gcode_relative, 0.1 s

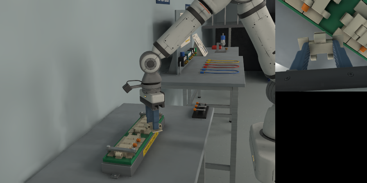R 516 138 97, 0 0 -100, 62 -79 0, 41. Camera 273 1074 476, 29 -92 -26, -96 -28 -6

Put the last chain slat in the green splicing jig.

G91 G1 X12.2 Y0.0 Z0.2 A0.0 B0.1 C9.5 S31.1
